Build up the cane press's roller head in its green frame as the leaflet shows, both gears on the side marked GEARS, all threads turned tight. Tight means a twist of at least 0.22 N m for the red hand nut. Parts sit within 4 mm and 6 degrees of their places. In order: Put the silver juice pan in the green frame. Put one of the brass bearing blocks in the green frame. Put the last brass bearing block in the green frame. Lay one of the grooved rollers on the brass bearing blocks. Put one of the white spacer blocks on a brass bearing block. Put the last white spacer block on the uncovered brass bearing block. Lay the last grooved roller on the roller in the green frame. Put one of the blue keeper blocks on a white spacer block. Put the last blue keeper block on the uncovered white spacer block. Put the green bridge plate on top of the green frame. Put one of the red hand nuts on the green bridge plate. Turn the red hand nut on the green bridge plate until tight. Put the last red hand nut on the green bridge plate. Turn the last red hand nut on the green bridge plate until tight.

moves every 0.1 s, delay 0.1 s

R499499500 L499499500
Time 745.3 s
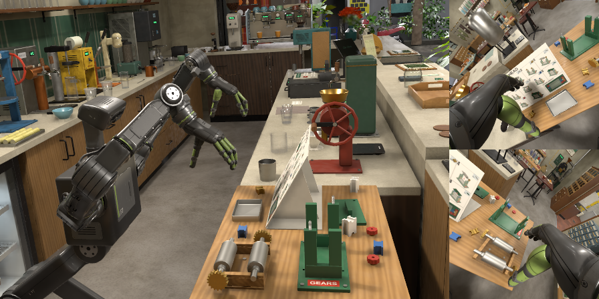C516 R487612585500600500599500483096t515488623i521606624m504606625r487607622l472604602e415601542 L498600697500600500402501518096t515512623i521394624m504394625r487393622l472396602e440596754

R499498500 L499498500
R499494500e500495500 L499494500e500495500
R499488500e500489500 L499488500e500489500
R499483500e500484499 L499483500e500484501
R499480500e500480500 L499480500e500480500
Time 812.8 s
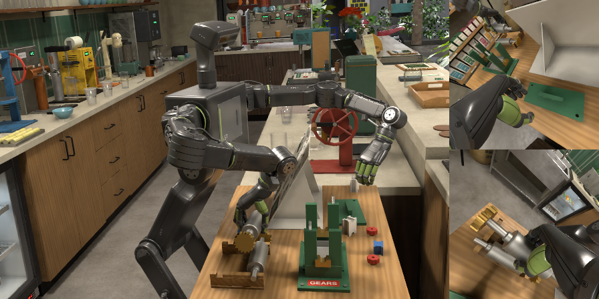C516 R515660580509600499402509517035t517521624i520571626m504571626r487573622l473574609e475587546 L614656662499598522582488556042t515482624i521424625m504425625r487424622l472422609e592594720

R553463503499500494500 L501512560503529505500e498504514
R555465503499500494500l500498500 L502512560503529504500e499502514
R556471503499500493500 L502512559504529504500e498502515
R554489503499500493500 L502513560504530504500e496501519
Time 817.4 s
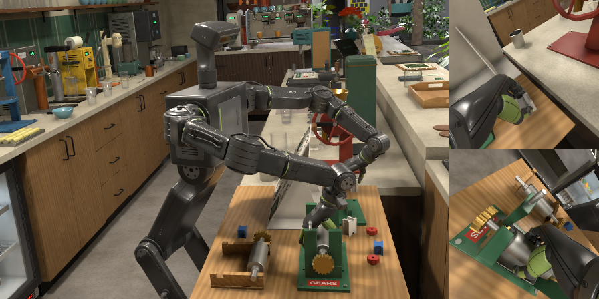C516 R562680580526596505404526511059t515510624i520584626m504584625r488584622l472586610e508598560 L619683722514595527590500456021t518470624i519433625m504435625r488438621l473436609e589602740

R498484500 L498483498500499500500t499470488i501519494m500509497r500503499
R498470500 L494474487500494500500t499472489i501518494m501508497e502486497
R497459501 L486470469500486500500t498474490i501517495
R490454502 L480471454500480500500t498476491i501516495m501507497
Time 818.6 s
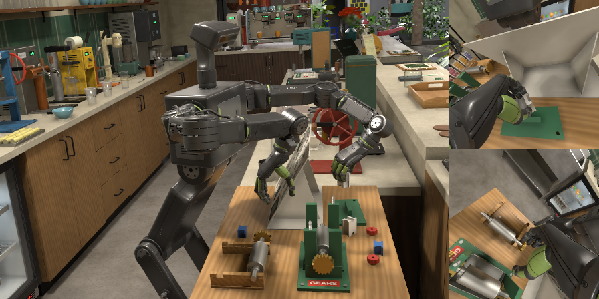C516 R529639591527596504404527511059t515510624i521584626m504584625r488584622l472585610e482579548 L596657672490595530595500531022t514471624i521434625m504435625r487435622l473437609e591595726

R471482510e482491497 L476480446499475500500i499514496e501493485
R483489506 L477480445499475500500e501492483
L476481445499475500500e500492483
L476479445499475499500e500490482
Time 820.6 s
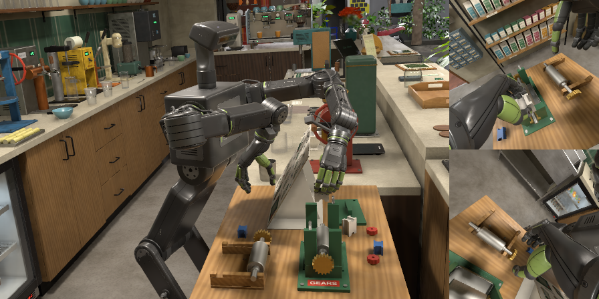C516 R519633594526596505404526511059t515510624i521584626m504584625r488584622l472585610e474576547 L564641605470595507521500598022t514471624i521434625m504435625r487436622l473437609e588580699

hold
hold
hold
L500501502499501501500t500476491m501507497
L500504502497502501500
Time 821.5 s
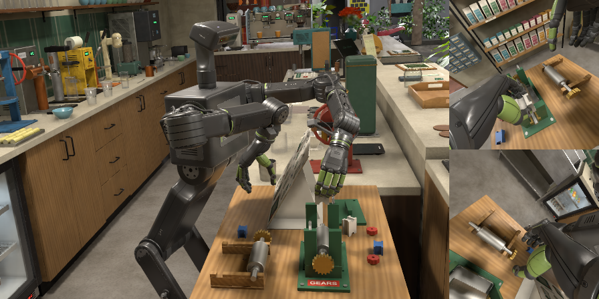C516 R519633594526596505404526511059t515510624i521584626m504584625r488584622l472585610e474576547 L564644605468595504525504597022t514471624i521434625m504435625r487436622l473437609e589585700

L499504501
L499503501
hold
hold
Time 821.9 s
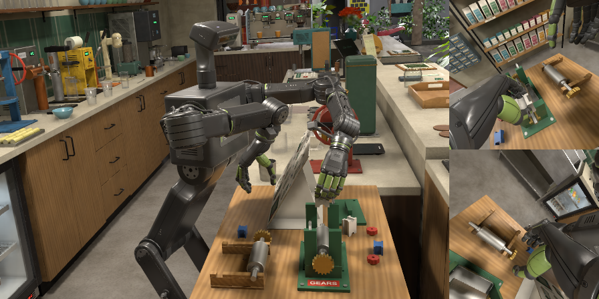C516 R519633594526596505404526511059t515510624i521584626m504584625r488584622l472585610e474576547 L564645605468595504525504597022t515471624i521434625m504435625r487436622l473437609e589586700

L499507501
L499516501
L499525501
L500530501e499518494
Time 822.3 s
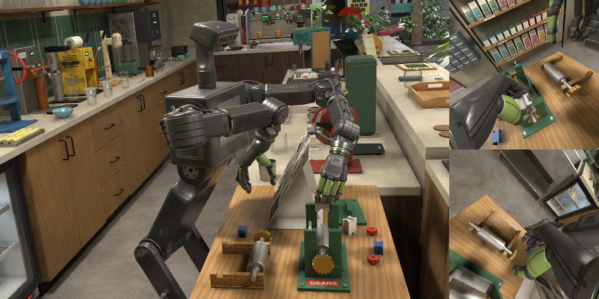C516 R519633594526596505404526511059t515510624i521584626m504584625r488584622l472585610e474576547 L564650605468595504525504597022t515471624i521434625m504435625r487436622l473437609e589588699

L500531501500501500500e498519494
L499526501e498518495
L499519501e498515497
L499510501e499509498
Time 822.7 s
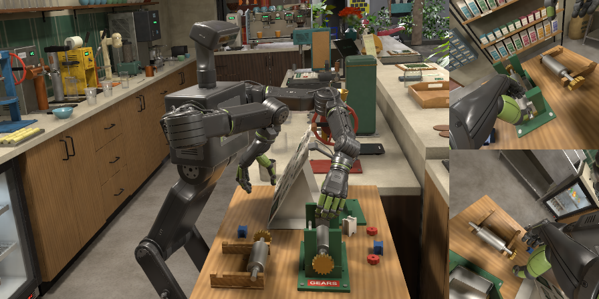C516 R519633594526596505404526511059t515510624i521584626m504584625r488584622l472585610e474576547 L564663605468595505525504597022t515471624i521434625m504435625r487436622l473437609e588596698

L499504501e499505499
Le500502499
Lt500474491i500515495r500505498
hold
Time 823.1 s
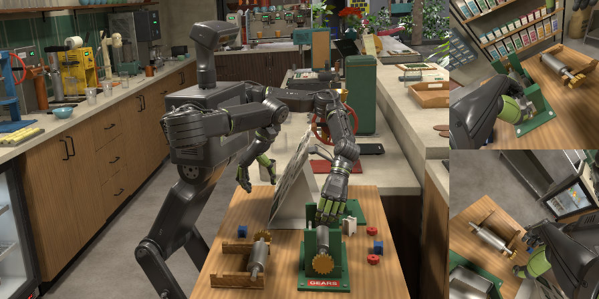C516 R519633594526596505404526511059t515510624i521584626m504584625r488584622l472585610e474576547 L564665605468595504525504597022t515472624i521434625m504435625r487436622l473437609e588598697

hold
hold
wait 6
R501500502t500502500m500499500r500499500 Lt500475491i499514495m500506498r501504499
R509502507501503501500t500505500i500496499m500495500r500495500l500497500 Lt500488497i499507498m500503499r500502499
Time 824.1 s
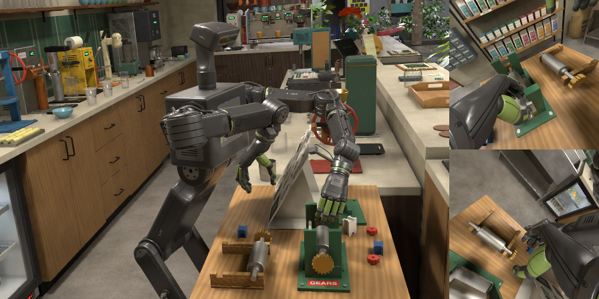C516 R519633594526596505404526511059t515510624i521584626m504584625r488584622l472585610e474576547 L564665605468595505525504597022t515472624i522435625m504435625r487437621l473437609e588598697

R517503510502505501500t500505500 L500499501t500501500i500499500m500499500r500499500
R514502508501504501500t500505500i500495500m500495500r500495500l500497499 Lt500502500i501498500m500498500r500498500l500497500
Rt500504500i500495500m500496500r500496500l500497499 Lt500504500i501496500m500496500r500496500l500495500
Ri500498500m500499500l500496500 L499498502i500496500m500496500r500496500l500495500
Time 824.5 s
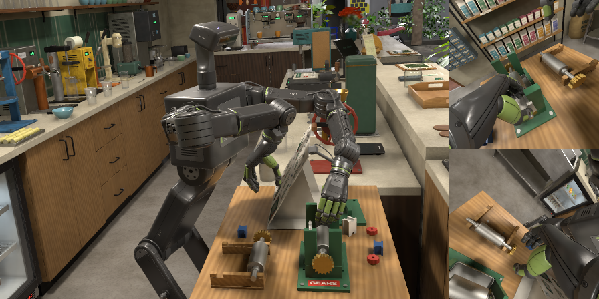C516 R524634596525597505404524516049t515515624i521580625m504579625r488579622l472582610e479576548 L564665605468595505525504597026t515474624i522433625m504434625r487435622l473436609e588598697

Rt501515498i500493499m500497500 L499495502i500498500
Rt500505499i500497500m500499500 L499486501t500502500r500496500l500494500
Rt501516497i499491499m500494499l500499500 L500477501t500501500i499500500l500495500
Rt499493501i500502500m500500501 L500464501m500499500
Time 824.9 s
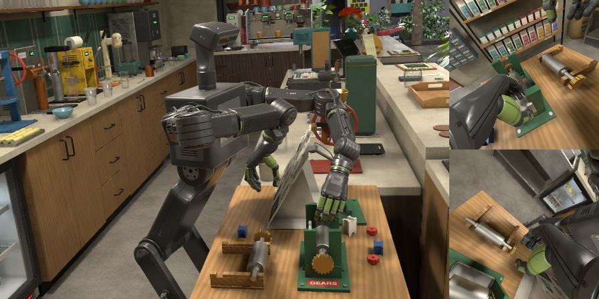C516 R524634597525597505404524517034t516525623i521573625m504575625r488576622l473578609e479576548 L564663605468595504525504597032t515477624i522430625m504430625r487431622l473430609e588597698

Ri500503501m500501501 L500454502e501474505
L500449505e500469505
Rm500501500 L498450511500502500500e500472510
L496455526500507501500e502480521
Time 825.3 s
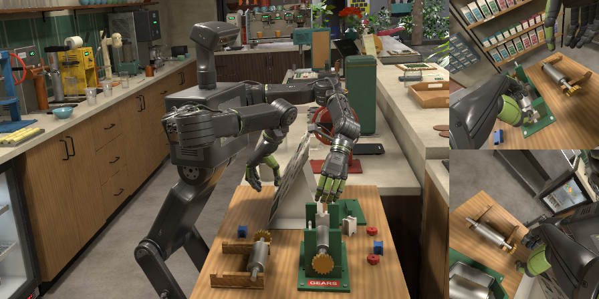C516 R524634597525597505404524516040t515519624i521575626m504575626r488576622l473578609e479576548 L565645606468595504525504597033t515478624i521430625m504429625r487429622l473427609e589586700

L496458540500511501500
L496462549500513501500
R504500504501501500500 L495465552500514500500
R522504513503506502500 L494471555500515500500e499492538
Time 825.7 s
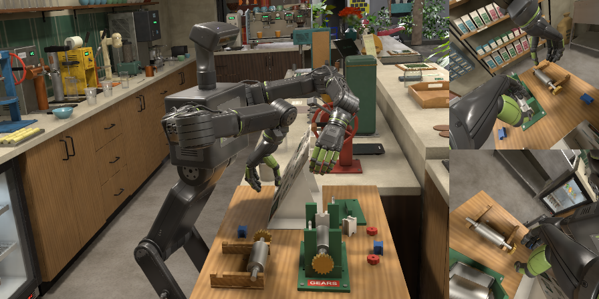C516 R524634597525597505404524517042t514518624i521575626m504575625r488576622l473578609e479576548 L563627620469595508538504592033t515478624i521430625m504429625r487429622l473427609e590578713

R543509523505511504500 L493478558501516501500e497494539
R555512528506514504500 L495485560501516501500
R557513530507515504500 L495489561501516501500
R556513530507516503500 L494491559500516501500
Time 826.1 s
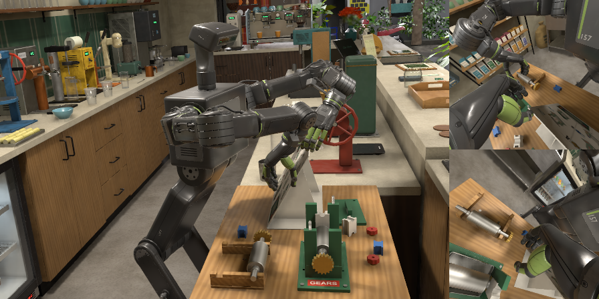C516 R540638604522597508407518531042t514518624i521575626m504576625r488576622l473578609e495578553 L561617645472595515558504581033t515478624i521430625m504429625r487429622l473427609e589576730

R555514530507516502500 L492492555500516501500e492504534
R552521527507515501500 L493494542501512500500
R548530525507513501500 L495496528501508500500
R545539522507512501500 L497498513
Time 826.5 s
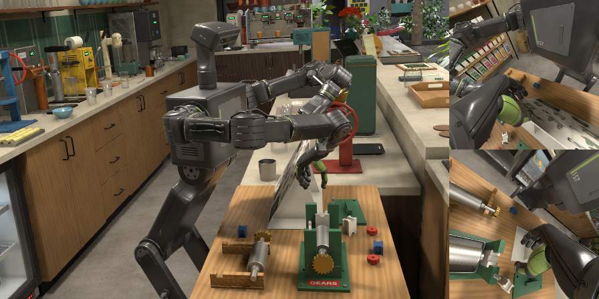C516 R567647618519597514417508555042t514518624i521575626m504575625r488576622l473578609e517589568 L560614669476595521574504567033t515478624i521430625m504429625r487429622l473427609e586578747

R542544520506512500500 L499499503
R539545519506511499500
R534542518505510499500
R523533512503507499500
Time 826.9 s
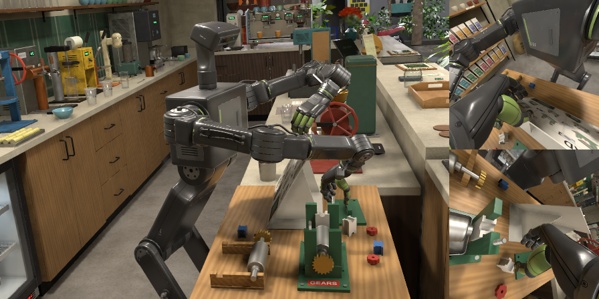C516 R583664625520596519426502567042t514518624i521575626m504575625r488576622l473578609e526600579 L560614671476595522576504565033t515478624i521430625m504429625r487429622l473427609e586578747

R512524506502504499500
R504512502
R500503500
hold
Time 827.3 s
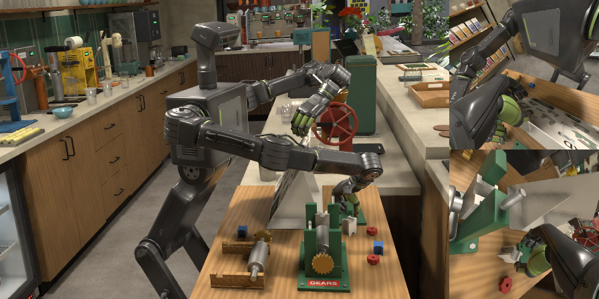C516 R591675629522595521431499572042t514518624i521575626m504576625r488576622l473578609e530608588 L560614671476595522576504565033t515478624i521430625m504429625r487429622l473427609e586578747

hold
hold
hold
R498499499
R497499498 L497499499
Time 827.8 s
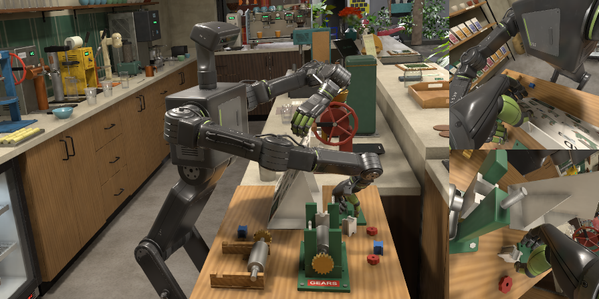C516 R591675629522595521431500572042t514518624i521575626m504576625r488576622l473578609e530608588 L560614671476595522576504565033t515478624i521430625m504429625r487429622l473427609e586578747

hold
R498498499
hold
hold
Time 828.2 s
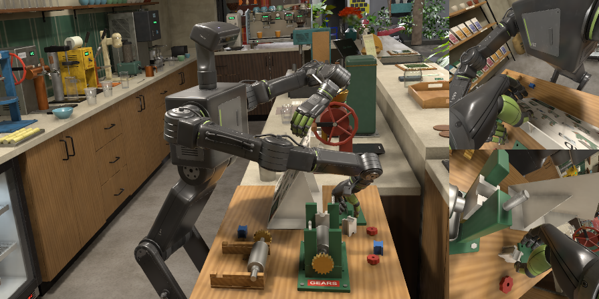C516 R590675629522595521431500572042t514518624i521575626m504576625r488576622l473578609e530608588 L560614671476595522576504565033t515478624i521430625m504429625r487429622l473427609e586578747

R499509501
R499519501
R498522500
R498519499
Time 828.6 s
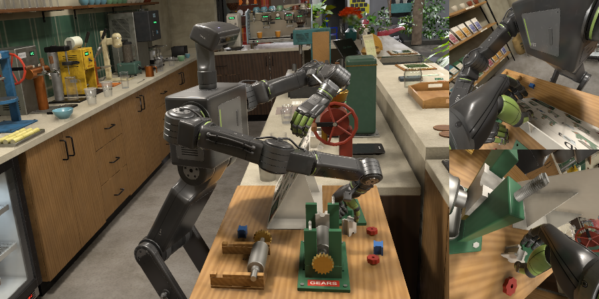C516 R591680629522595521431500572042t514518624i521575626m504576625r488576622l473578609e530610590 L560614671476595522576504565033t515478624i521430625m504429625r487429622l473427609e586578747

R498511500
R498503500
R499499499
hold
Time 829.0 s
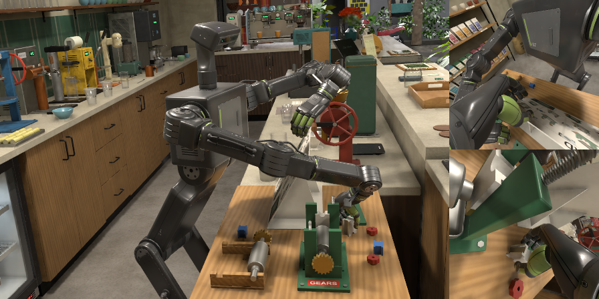C516 R590685629522595521431500572042t514518624i521575626m504576625r488576622l473578609e531614592 L560614671476595522576504565033t515478624i521430625m504429625r487429622l473427609e586578747

hold
Rt501506500i500493500m500494500r500494500l500495500
Rt501512500i500488500m500488500r500488500l500489500
Rt501504499i500497499m500499499r500493500l500493500
Rt501516496i500492497m500496498r500493500l500493500
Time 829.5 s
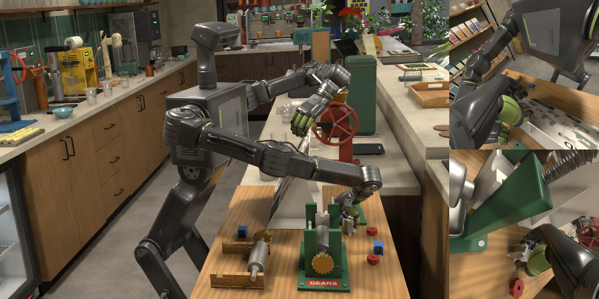C516 R591685629522595521431500572030t515524624i521569626m504570626r488570622l473573609e531614592 L560614671476595522576504565033t515478624i521430625m504429625r487429622l473427609e586578747

Rt502528490i499485495m500493497r500495500l500495500
Rt503535486i499480494m501489497
R498496500i499479493r501493497
R498487499r501492497
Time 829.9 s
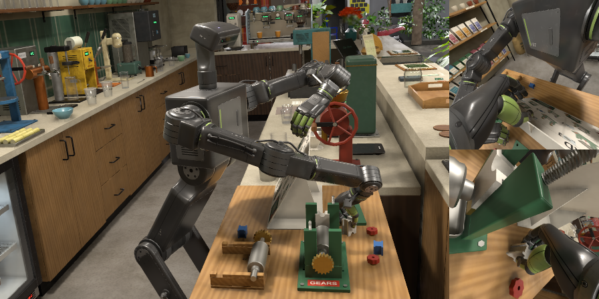C516 R591685629522595521431500572022t516530623i520567625m504567624r487566623l473565609e531614592 L560614671476595522576504565033t515478624i521430625m504429625r487429622l473427609e586578747

R497474497500501499500m500491497
R494458490500504500500i500478493r500495498
R490446482500507500500e488466464
R487440477501509500500
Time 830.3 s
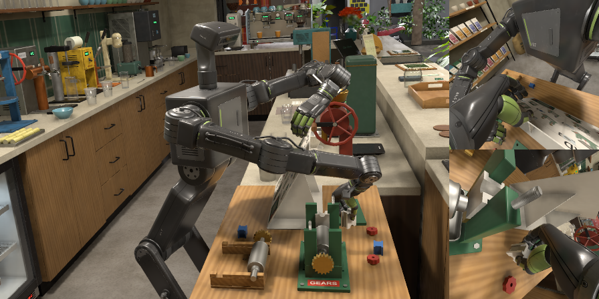C516 R590675627523595520433500574021t517530624i520567625m504566624r488564621l473564609e529608585 L560614671476595522576504565033t515478624i521430625m504429625r487429622l473427609e586578747

R485439475501509500500
R485439474500510500500t500531487i500479493m500493498r501496499
R484442471500511500500t500530487i500480493 L499499500
R481452463501514500500t499529488
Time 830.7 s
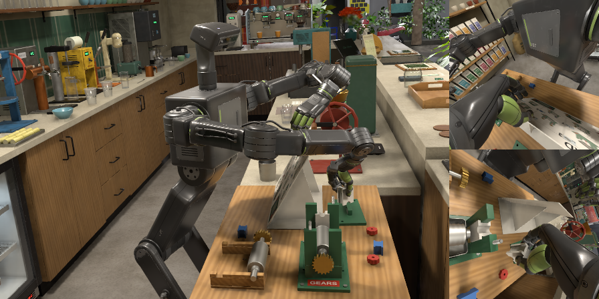C516 R584649617526595517444501583021t517530624i521567625m504566624r487564621l473564609e518592569 L560614671476595522576504565033t515478624i521430625m504429625r487429622l473427609e586578747

R476466454501517500500t499528489i498481494m501493498
R472485446500520501500t500527489i498482494m501494498
R471499442500522501500
R470507441500522500500t500526490
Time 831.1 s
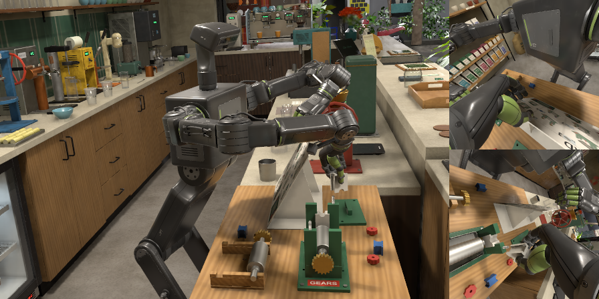C516 R575634598529595510466500594021t516530624i520567625m504566625r488565622l473564609e500584555 L560614671476595522576504565033t515478624i521430625m504429625r487429622l473427609e586578747

R470508442500522500500t499526490
R472509444500522500500i500482494e452504485
R474510449500520500500e459503490
R481511464500514500500
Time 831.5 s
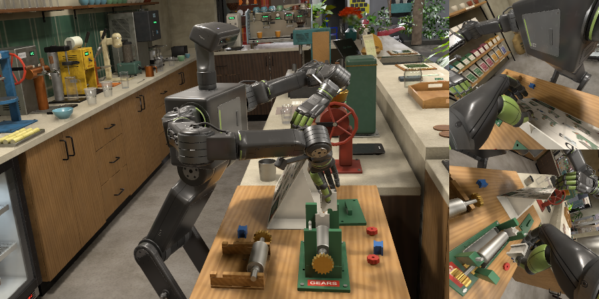C516 R562638572531595500499500600022t516530624i520567625m504566625r488565622l473564609e476586546 L559613671476595522576504565033t515478624i521430625m504429625r487429622l473427609e586578747

R489512480500508500500
R496507493
R499502499499501501500
hold
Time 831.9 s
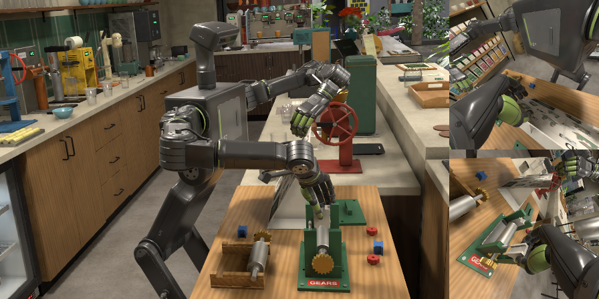C516 R556643561531595496513499599022t516530624i521567625m504566625r488565622l473564609e468588545 L559614670476595522576504565033t515478624i521430625m504429625r487429622l473427609e586578747

hold
hold
hold
R499498502
R500498503
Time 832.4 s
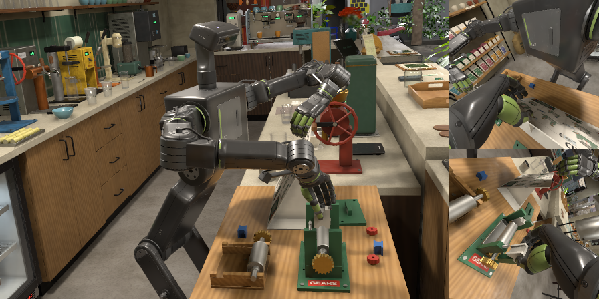C516 R556643561530595496514500599022t516530624i521567625m504566625r488565622l473564609e468588545 L559614671476595522576504565033t515478624i521430625m504429625r487429622l473427609e586578747

hold
hold
hold
R499500501500499500500
R499502501500498500500
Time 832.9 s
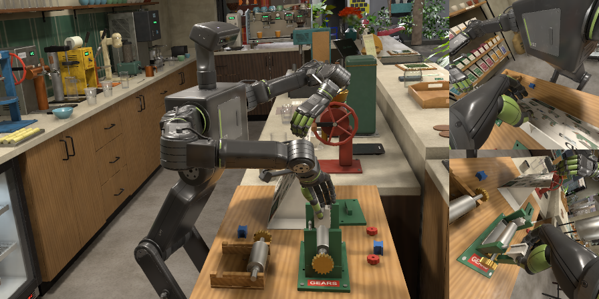C516 R556643562530595496514500599022t516530624i521567625m504566625r488565622l473564609e468588545 L560614671476595522576504565033t515478624i521430625m504429625r487429622l473427609e586578747

R500504501500497500500
R500504501500496501500
R500504501
R499505501
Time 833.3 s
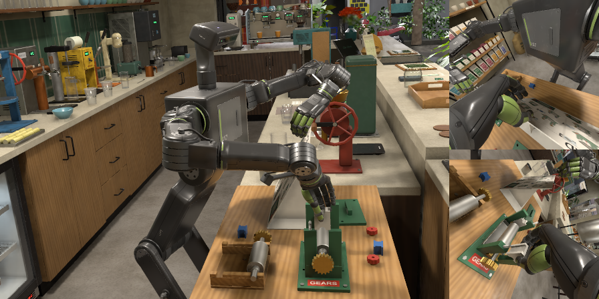C516 R556644562530595497510500600022t516530624i521567625m504566625r488565622l473564609e470589545 L559614671476595522576504565033t515478624i521430625m504429625r487429622l473427609e586578747

R499505500
R499504500
hold
hold
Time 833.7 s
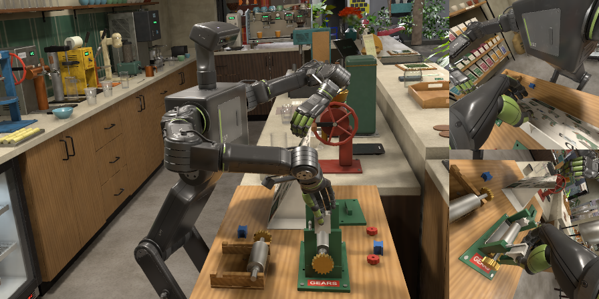C516 R556647561529596497509500600022t516530624i521567625m504566625r488565622l473564609e470590545 L559614671476595522576504565033t515478624i521430625m504429625r487429622l473427609e586578747

hold
R499506501
R499515501
R499525501
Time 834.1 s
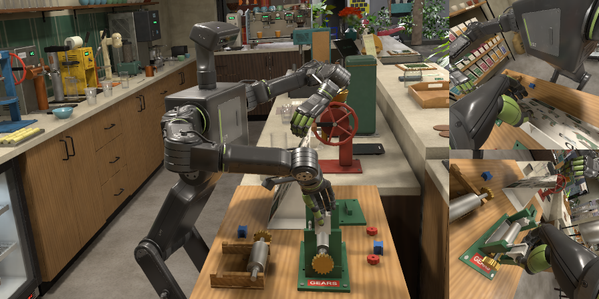C516 R556648561529596497509500600022t516530624i521567625m504566625r488565622l473564609e470590545 L560614671476595522576504565033t515478624i521430625m504429625r487429622l473427609e586578747

R499530501
R499530501t498526490m500493497r500496499
R500525501
R500517501
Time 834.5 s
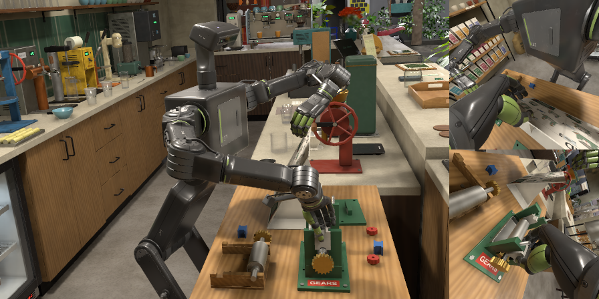C516 R556662561529596498509500600022t516530624i521567625m504566625r488565622l473564609e472596545 L560614670476595522576504565033t515478624i521430625m504429625r487429622l473427609e586578747

R499509501
R499503501t499527489
hold
hold
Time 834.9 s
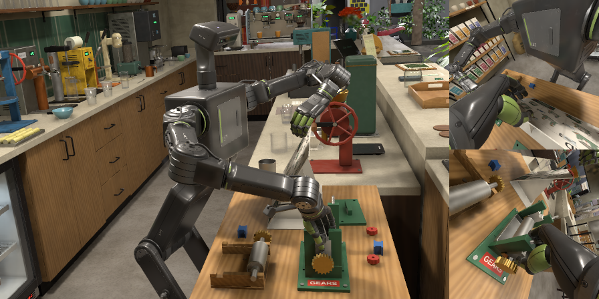C516 R556666562529596497509500600022t515530624i521566625m504566624r487565622l473564609e473597546 L559614671476595522576504565033t515478624i521430625m504429625r487429622l473427609e586578747

hold
Rt499515496i500490498m500496499r500497499
Rt501500500i500499500m500499500r500499500
Rt500498500i500502500m500502500r500502500l500502500
Rt500496500i500504500m500504500r500505500l500505500
Ri500504500m500504500
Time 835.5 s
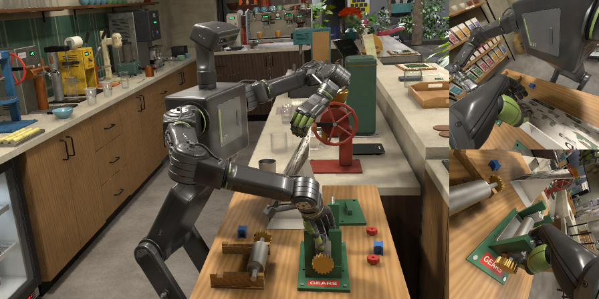C516 R556666562529596497509500600025t516527624i521568626m504567625r487566622l473565609e473597546 L560614671476595522576504565033t515478624i521430625m504429625r487429622l473427609e586578747

Rm500502500
R499499501t499498500i500500499r500503500l500505500
Rr500502500
R499493501t500498500i500499500
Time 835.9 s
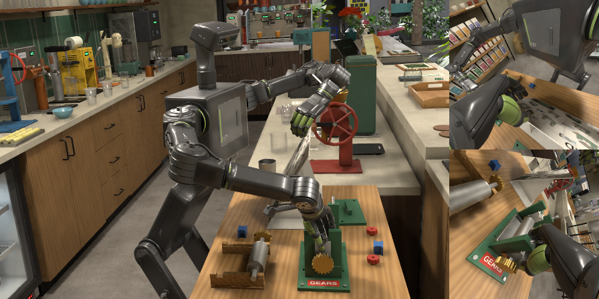C516 R556666561529596497509500600031t515525624i521571625m504570625r487571622l473570609e473597546 L560614671476595522576504565033t515478624i521430625m504429625r487429622l473427609e586578747

R499482501r500500499
R500467501
R500455501
R499454501e497481500
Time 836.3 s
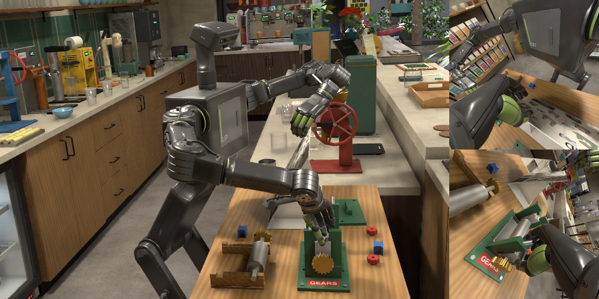C516 R556659561529596497509500600032t515523624i521570625m504570625r487572621l473573609e472595545 L560614670476595522576504565033t515478624i521430625m504429625r487429622l473427609e586578747

R499463501
R499477501
hold
R499498501
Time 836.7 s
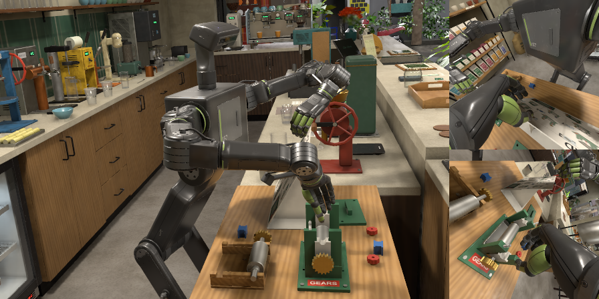C516 R556644562529596497509500600032t515523624i521570625m504570625r487572621l473573609e470588545 L559614671476595522576504565033t515478624i521430625m504429625r487429622l473427609e586578747

hold
hold
B497498504
B488492515
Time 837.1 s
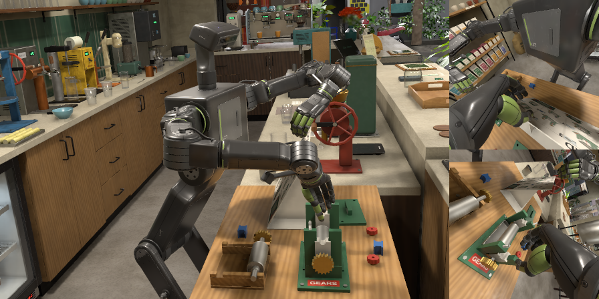C516 R556643562529596497509500600032t515523624i521570625m504570625r487572621l473573609e470588545 L560614671476595522576504565033t515478624i521430625m504429625r487429622l473427609e586578747

B476484530
B464476543
B456470553
B452466559
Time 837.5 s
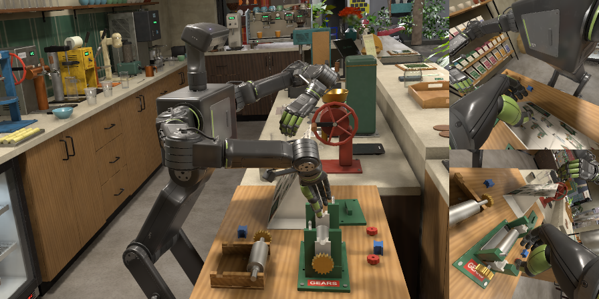C516 R554643569529596500499500600032t515523624i521570625m504570625r487572621l473573609e469588544 L547614678474595519569504572033t515478624i521430625m504429625r487429622l473427609e569578755

R499499498 B452466559
B456469554
B464475545
B474482533
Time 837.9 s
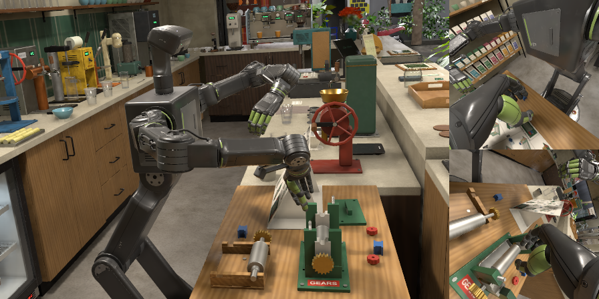C516 R546643578529595505482500598032t515523624i521570625m504570625r487572621l473573609e468588540 L520613685472595515556504583033t515478624i521430625m504429625r487429622l473427609e530578765

B487491517
hold
hold
hold
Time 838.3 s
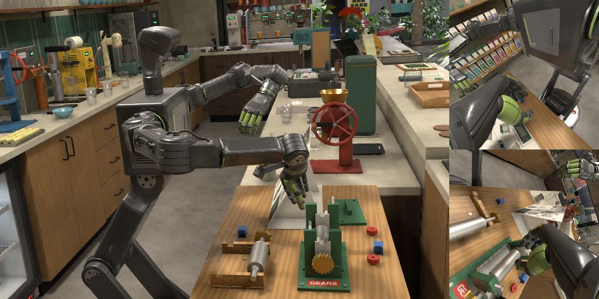C516 R545643581529596507478500597032t515523624i521570625m504570625r487572621l473573609e469588539 L514613686471595513552504585033t515478624i521430625m504429625r487429622l473427609e515578767

hold
hold
hold
hold
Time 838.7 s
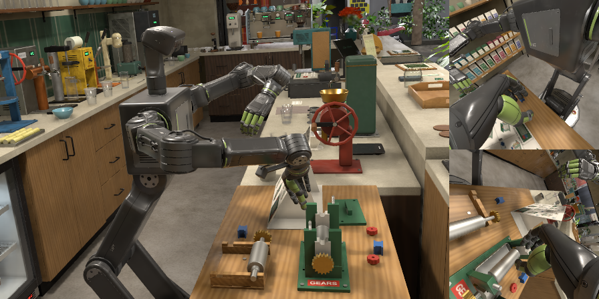C516 R545643581529596507478500598032t515523624i521570625m504570625r487572621l473573609e468588539 L515614686471595513552504585033t515478624i521430625m504429625r487429622l473427609e516578767

hold
R500500501500499500500t500498501i500502500m500502501r500501500l500502500
R495502501500495501500t500486501i500514500m500514501r500513500l500514500
R489506500499490502500t500485500i500516500m500516500r500515500
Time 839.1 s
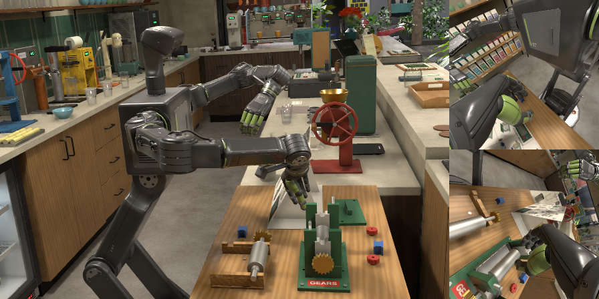C516 R545643581529596507476500597035t515521625i521572626m504572625r487573621l473575610e468588539 L515614686471595513552504585033t515478624i521430625m504429625r487429622l473427609e516578767

R483512500498483504500
R478517500497477506500l500503500
R476520500496473507500t500498500l500503500
R476521500495472506500
